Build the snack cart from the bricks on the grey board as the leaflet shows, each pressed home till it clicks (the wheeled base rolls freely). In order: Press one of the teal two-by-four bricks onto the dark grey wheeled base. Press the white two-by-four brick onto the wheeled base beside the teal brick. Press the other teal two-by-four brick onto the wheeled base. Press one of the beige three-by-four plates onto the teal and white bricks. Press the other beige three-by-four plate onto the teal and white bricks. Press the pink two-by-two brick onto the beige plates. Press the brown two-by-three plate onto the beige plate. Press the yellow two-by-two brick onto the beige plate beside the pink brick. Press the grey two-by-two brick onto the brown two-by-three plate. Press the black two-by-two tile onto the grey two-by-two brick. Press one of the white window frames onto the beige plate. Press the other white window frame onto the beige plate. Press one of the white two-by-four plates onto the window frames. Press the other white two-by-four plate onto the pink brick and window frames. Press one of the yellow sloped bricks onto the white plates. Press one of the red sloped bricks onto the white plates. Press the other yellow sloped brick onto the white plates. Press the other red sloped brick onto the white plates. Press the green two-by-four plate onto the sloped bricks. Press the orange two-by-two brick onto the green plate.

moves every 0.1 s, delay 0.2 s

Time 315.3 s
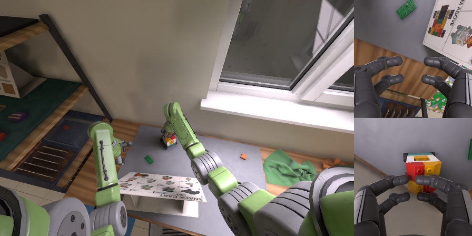C552 R490688365494599509414499450010t518486631i518511629m482515632r482486631e528626290 L423676320500600500515500401034t519525630i518475631m482475630r482524630e447631249

R501500497i500512508
R500500497i500511506
R500499497i500509503m500499499
R500498497i500508502
R500498498i500506501
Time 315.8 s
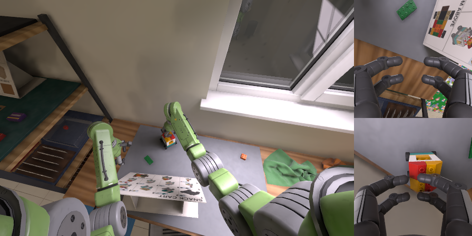C552 R490686365493599511414500450014t518486631i518516636m482515631r482486631e528626288 L423676320500600500515500401034t519525630i518475631m482475630r482524630e447630248

Ri500502499
Ri500495496
Ri500492494
R501498499t500497500i500496495m500503500r500497500 L500499498
R501495499t500495500i500501497m500505500r500494500 L494500495500498500500
